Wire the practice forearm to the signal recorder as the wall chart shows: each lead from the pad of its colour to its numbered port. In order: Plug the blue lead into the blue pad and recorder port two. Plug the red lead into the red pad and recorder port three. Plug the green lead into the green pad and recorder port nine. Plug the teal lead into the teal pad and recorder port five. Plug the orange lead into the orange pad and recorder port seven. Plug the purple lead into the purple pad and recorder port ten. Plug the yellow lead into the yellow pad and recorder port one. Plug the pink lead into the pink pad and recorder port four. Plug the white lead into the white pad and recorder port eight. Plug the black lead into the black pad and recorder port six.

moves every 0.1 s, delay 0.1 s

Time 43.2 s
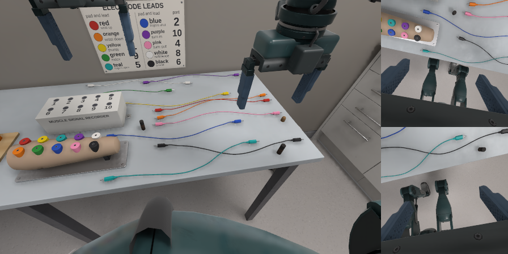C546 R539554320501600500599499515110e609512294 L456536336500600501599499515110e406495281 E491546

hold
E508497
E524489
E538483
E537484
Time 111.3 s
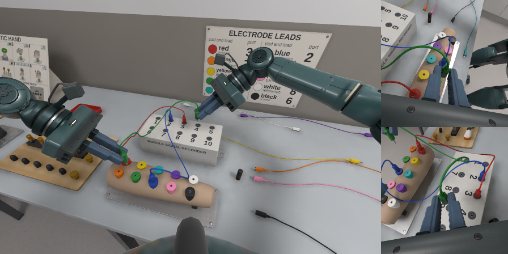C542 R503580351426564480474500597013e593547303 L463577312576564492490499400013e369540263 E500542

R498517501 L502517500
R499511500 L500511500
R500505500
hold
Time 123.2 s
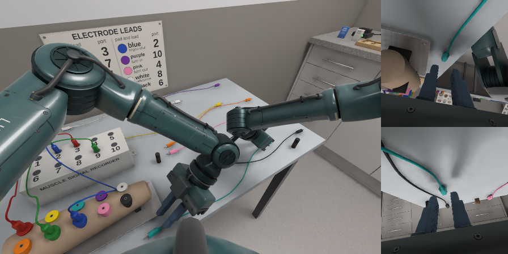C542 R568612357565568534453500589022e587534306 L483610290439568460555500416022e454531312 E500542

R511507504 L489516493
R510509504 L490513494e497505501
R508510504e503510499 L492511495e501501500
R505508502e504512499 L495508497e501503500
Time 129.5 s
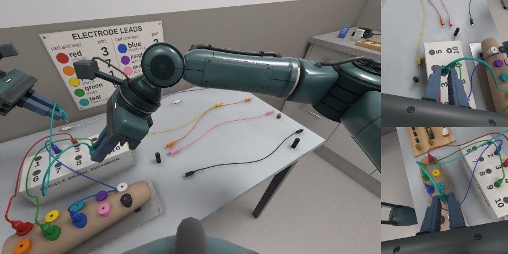C542 R451567302436573477466500594013e562535312 L418570343567573512518500402013e369530263 E500542

R467523480499500501500e468506499 L531525519e511499525
R478526486 L521527513e508508517
R487525493500500500500 L511526507e505507510
R495517498 L504518503e502503504
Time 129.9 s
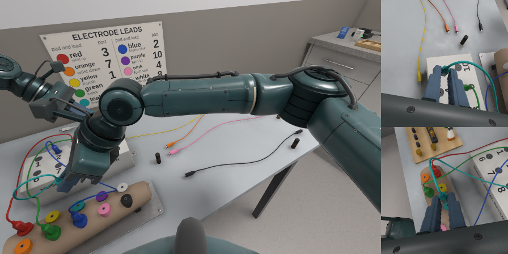C542 R437579293436573476465500594013e548539312 L431582351567573512518500402013e374530273 E500542

R499513499 L501512500
R500506500 L500506500
R500502500
hold
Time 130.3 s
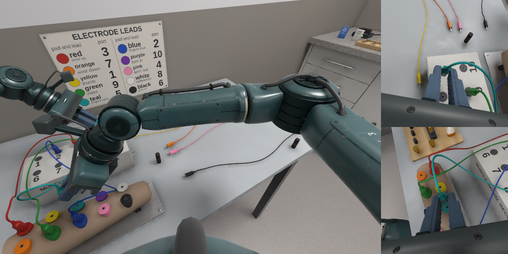C542 R436584293436573476465500594013e547542312 L432588352567573512518500402013e375532275 E500542

hold
L502501502
R501501500 L504502504
R503509500 L504503505
R505517500 L504503505
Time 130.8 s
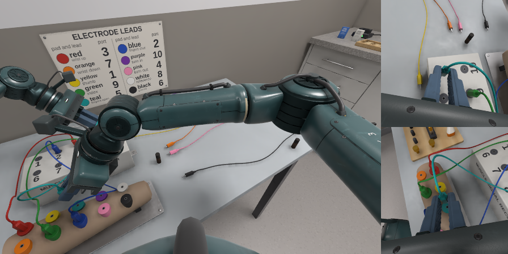C542 R436584293436573476465500594013e547542312 L433588353567573512518500402013e375532276 E500542

R504515500 L502505503
R502509500 L500506501
R500507500 L500506500
R500506500 L500506500
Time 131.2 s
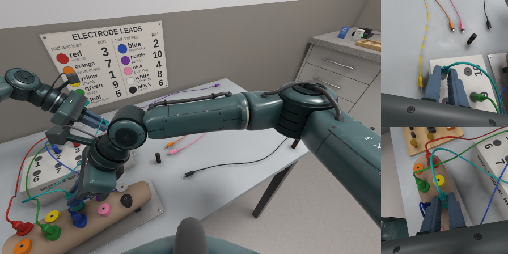C542 R437590293436573476465500594013e548545312 L434590354567573512518500402013e376533277 E500542

R500505500 L500506500
R500505500 L500505500
hold
R501503500
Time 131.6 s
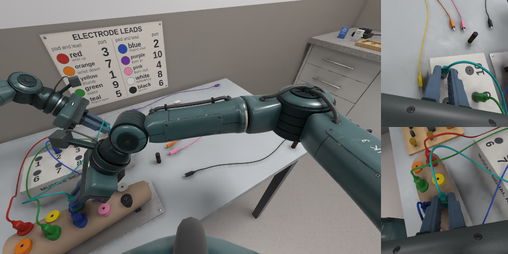C542 R437592293435572476465500594013e548547312 L434592354567573513518500402013e376534278 E500542

hold
hold
R501508500 L500507500
R501513500 L500512500
R501515500 L500514500
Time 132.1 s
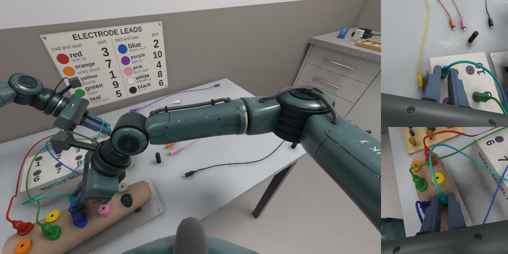C542 R437593293435572476466499594013e548547312 L434594354567573513518501402013e376534278 E500542

R501517500 L500515500499500500500
R501515500 L500515500
hold
R501509500 L500507500
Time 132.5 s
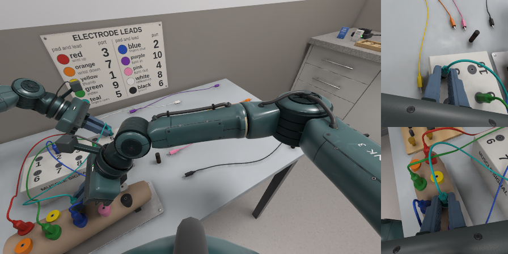C542 R437595293433571476466499594013e549549312 L433595355568572513518501402013e376536279 E500542

R501505500 L500504500
R501502500 L500501500
R501500500 L500499500
L500498500
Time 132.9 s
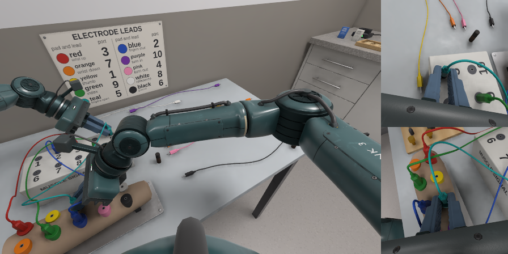C542 R437594292435572476465500594013e549549311 L434595354568572512518500402013e376535278 E500542

hold
hold
R501499501500500499510 L499498500500500500510
R501500501500500499507 L499499500500500500507
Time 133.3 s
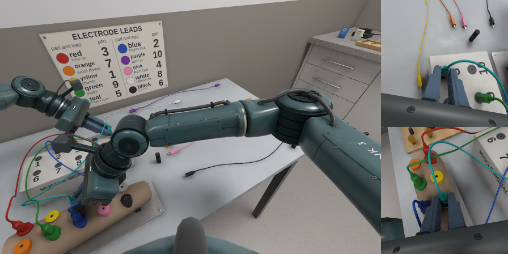C542 R437595292435572476465500594014e548548311 L434595354567573512518500402013e377535278 E500542

R501500500
hold
hold
hold
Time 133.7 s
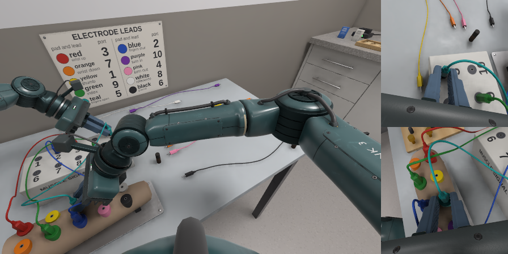C542 R437595292436573476465500594020e548548311 L434595354567573512518500402015e377535278 E500542

hold
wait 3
R501499500 L500500500
R502497501e503493501 L499497500
R504490502e503492501 L496490499
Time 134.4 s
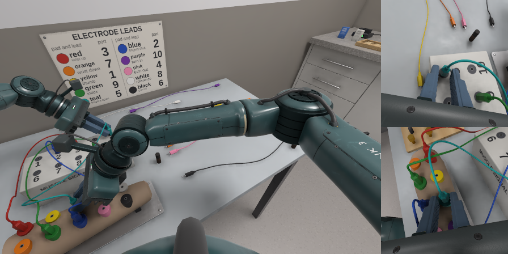C542 R437594292436573476465500594020e548548312 L434595354567573512518500402020e376535278 E500542

R506482502e506491501 L493481498
R510475504500500499500e511484502 L493474498500500501500
R514470507501500498500e511481502 L497470498500500503500
R521473512502500495508e514481501 L503473497499500506508e499495497
